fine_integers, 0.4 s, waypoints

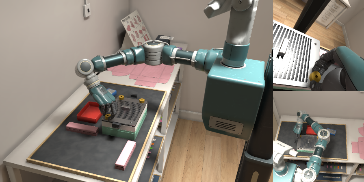R 509 39 112, -1 0 -100, -98 19 1, 18, tips 16 29 124, 24 62 125, 6 62 125, -11 42 56, -22 42 51. Base. Camera 20 855 743, 35 -81 -48, -91 -41 2
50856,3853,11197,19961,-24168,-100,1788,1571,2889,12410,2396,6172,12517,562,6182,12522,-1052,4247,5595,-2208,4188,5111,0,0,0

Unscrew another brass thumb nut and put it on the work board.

50776,3836,11382,18185,-25481,78,1949,1560,2749,12420,2394,6268,12516,562,6291,12529,-1050,4162,5597,-2167,4192,5126,-6,0,-3
